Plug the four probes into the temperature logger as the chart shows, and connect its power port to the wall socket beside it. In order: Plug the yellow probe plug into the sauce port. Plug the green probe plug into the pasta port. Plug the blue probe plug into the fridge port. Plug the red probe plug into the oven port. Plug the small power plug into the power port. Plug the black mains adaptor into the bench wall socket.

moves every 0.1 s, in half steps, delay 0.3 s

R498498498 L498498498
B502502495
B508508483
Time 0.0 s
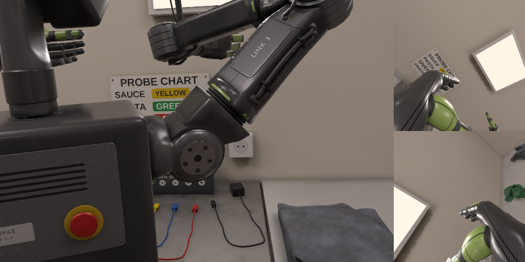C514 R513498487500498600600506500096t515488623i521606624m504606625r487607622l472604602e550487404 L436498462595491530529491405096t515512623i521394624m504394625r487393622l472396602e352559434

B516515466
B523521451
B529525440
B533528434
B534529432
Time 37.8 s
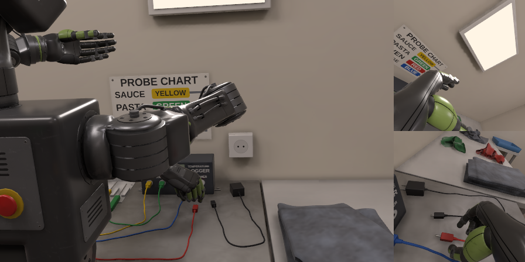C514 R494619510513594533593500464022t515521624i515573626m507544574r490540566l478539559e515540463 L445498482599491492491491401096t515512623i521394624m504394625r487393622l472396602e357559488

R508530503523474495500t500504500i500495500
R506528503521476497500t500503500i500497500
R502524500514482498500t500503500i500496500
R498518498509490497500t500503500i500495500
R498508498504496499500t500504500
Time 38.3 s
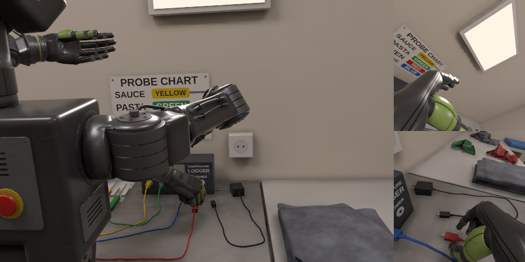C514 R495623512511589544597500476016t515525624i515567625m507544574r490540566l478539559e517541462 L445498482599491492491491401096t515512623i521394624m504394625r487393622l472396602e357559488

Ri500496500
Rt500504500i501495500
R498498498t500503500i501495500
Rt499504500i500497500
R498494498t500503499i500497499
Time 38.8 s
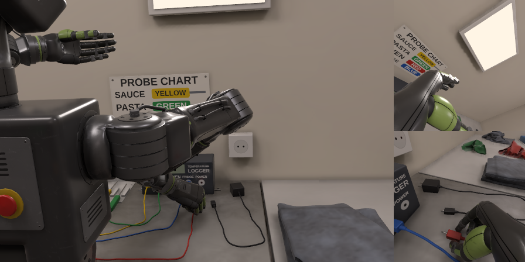C514 R496627512508585552599500485008t515530624i515562625m507544574r490540566l478539559e518544462 L445498482599491492491491401096t515512623i521394624m504394625r487393622l472396602e357559488

R500474498t500507498i501492497m500500498r500500498l501500498
R500452500t501510497i502489496m500500497r500500497
R493440507m500500497l501500497
R483440516t502512497i502489497m500500497r500500497
R466454535500502498500m500500497r500500497l501500498
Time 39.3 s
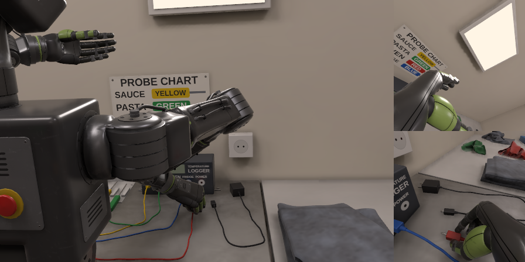C514 R496625512508585551599500485005t515532624i516559625m507544574r490540566l479539559e519543461 L445498482599491492491491401096t515512623i521394624m504394625r487393622l472396602e357559488

R453472553500504498500t501511497m500500497r500500497l500500498
R444484562500504500500
R444492562500504500500i501489496m500500497r500500497l500500498
R453502553
R467514543500502500500m500500497r500501497l500501498
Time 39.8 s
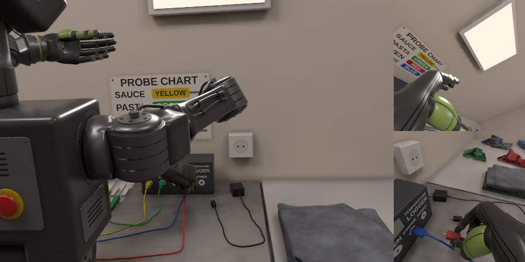C514 R489613520509585552599500483004t515532624i516558626m507544569r490540561l479539555e514537464 L445498482599491492491491401096t515512623i521394624m504394625r487393622l472396602e357559488

R483524532
R495528521m500500497l500501499
R500518510502500500500m500501498r499501499l500501499
hold
hold
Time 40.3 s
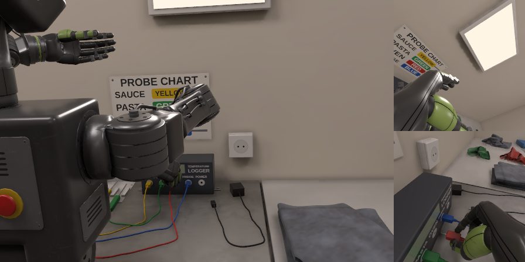C514 R479615534510586551598500481004t515532624i516558626m507544565r491541557l479540552e499542471 L445498482599491492491491401096t515512623i521394624m504394625r487393622l472396602e357559488

Rr500502499l500501499
hold
hold
R504496503
R507496507500498500500
R505496507
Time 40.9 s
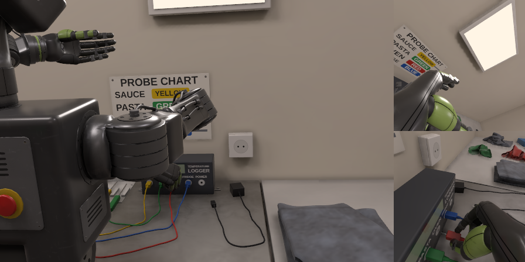C514 R479618535510585551598500481004t515532624i516558626m507545563r490543556l478542551e498543471 L445498482599491492491491401096t515512623i521394624m504394625r487393622l472396602e357559488

R503498505
R501498504
R499498504
hold
R500498500
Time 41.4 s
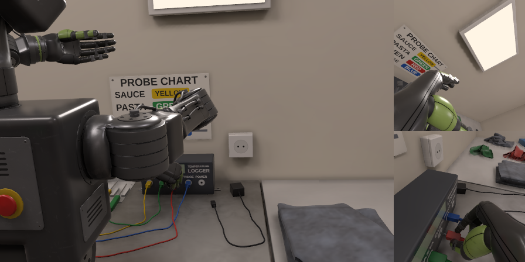C514 R480618537510585551598500481004t515532624i516558626m507545563r490543556l478542551e498543471 L445498482599491492491491401096t515512623i521394624m504394625r487393622l472396602e357559488

hold
R500498500
Rt503515495i503485494r500500501l501499501
R498498502t504528488i505473486m500499502r500499502
R497498504t507540478i509461476m500500501r500499501
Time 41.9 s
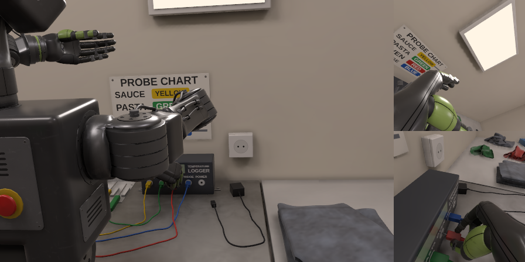C514 R480618538510585551598500482004t515532624i516558626m507545563r490543556l478542551e498543471 L445498482599491492491491401096t515512623i521394624m504394625r487393622l472396602e357559488

R495498503t506540478i508461475
R495498505t506540478i508460475m500500499r500501499
R495498505l500501499
R495498507i509459474
R495498509
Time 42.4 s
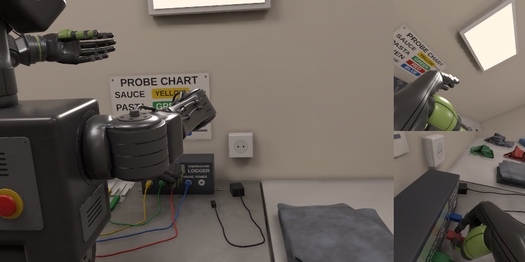C514 R480618538510585551598500481002t515534624i516558625m507545564r490542557l479541552e497544472 L445498482599491492491491401096t515512623i521394624m504394625r487393622l472396602e357559488

R494498511t506537480
R494498511
R494498515
R493500517i510457473
R493500519
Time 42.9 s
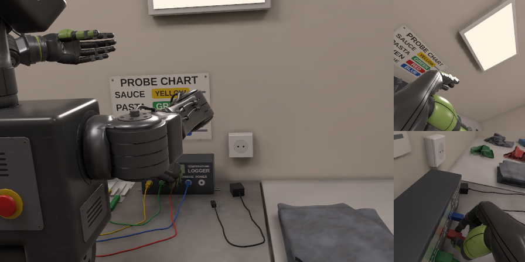C514 R479618539510585551598500481001t515536623i516560626m507545563r490543556l478542551e496544472 L445498482599491492491491401096t515512623i521394624m504394625r487393622l472396602e357559488

R493500517t509533482i511455472
R494500513
R492500513
hold
R493500507t508534481i510455474
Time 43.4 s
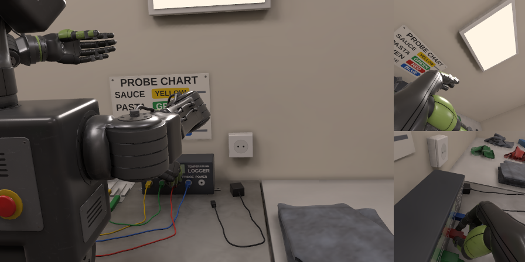C514 R479618542511586551598499480000t513539622i515563626m507545563r490543556l478542551e494545473 L445498482599491492491491401096t515512623i521394624m504394625r487393622l472396602e357559488

R496500499
R497500495
R497498491
hold
hold
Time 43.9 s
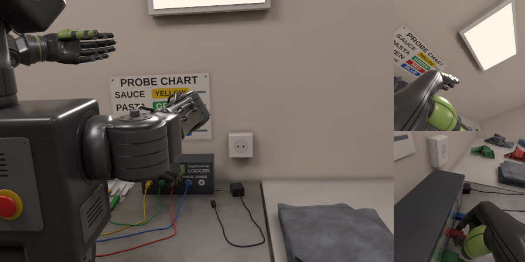C514 R479618542510585551598500481000t513540622i515564626m507545563r490543556l478542551e494545473 L445498482599491492491491401096t515512623i521394624m504394625r487393622l472396602e357559488

R499498496t504526487i507463483
R501498496t501509496i502487496
R503498494t500499500i500501500
R503496492t500498500i499504500
R505478483t500496500i499505500
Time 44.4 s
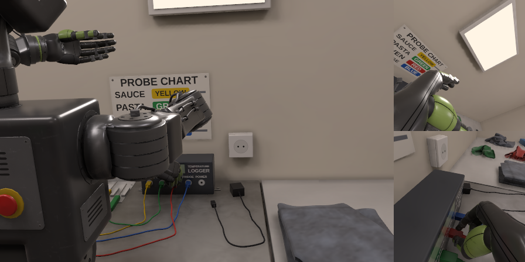C514 R479618541510585552598500481000t514539622i515563626m507545563r490543556l478542551e495544472 L445498482599491492491491401096t515512623i521394624m504394625r487393622l472396602e357559488

R506460473t500486501i500511499m500501503r500498503l500498504
R524460463500494500500t501484501i500507499m500499504r500499503l500499503
R545476456500486500500t501489501i500503499m499498508r500498506l501498506
R568490450500480500500i500499500m499499508l500500503
R581500446500476500500t500500501l500500503e596476444
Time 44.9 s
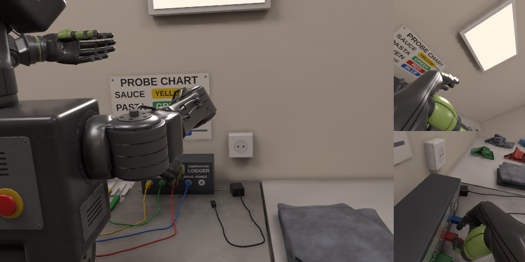C514 R480614538510585551598500482010t514532623i515570626m507545564r490543557l478541552e499541471 L445498482599491492491491401096t515512623i521394624m504394625r487393622l472396602e357559488

R588504443500476500500m500500502r500500502l500500502e595478434
R581508446500476500500i500499500m500500501r500500502
R566520454500484500500e573516436
R548526465500492500500r500500502l500500501e550530453
R534534475500496500500
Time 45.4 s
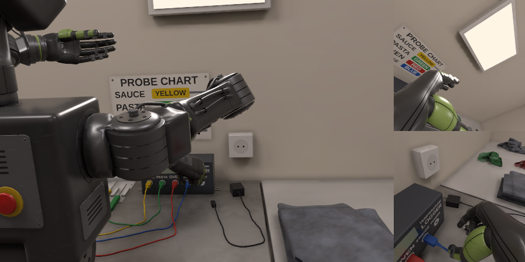C514 R498611525500585552600500500022t515521624i515573625m506543573r490541563l478540557e522534458 L445498482599491492491491401096t515512623i521394624m504394625r487393622l472396602e357559487

R523534483l500499501
R509520491l501499501
hold
hold
hold
